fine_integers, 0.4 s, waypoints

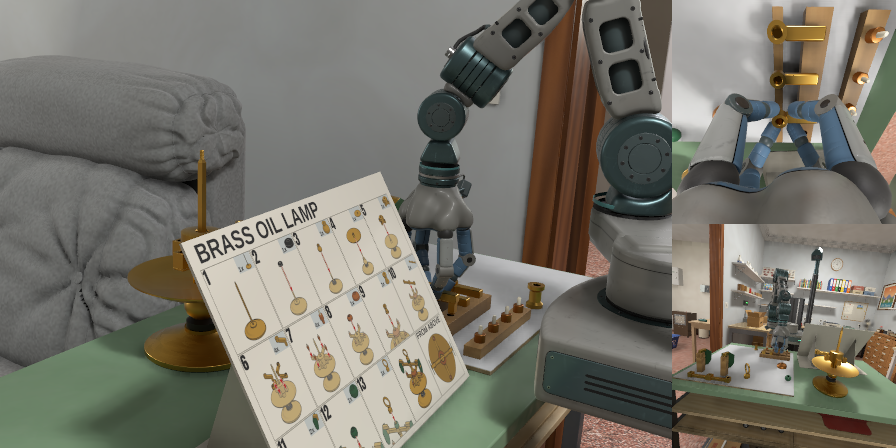R 405 -48 71, 0 0 -100, -72 69 0, 21, tips 0 -21 157, 20 0 157, 0 19 157, -20 0 157. Base. Camera -136 1074 498, 52 -81 -26, -84 -55 4
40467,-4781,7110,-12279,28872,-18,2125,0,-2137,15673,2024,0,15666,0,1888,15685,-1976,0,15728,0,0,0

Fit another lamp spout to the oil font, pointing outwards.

42059,-3924,16859,-6198,30785,36,723,0,-1152,15242,513,0,14928,0,334,14921,-285,0,14884,0,1,0
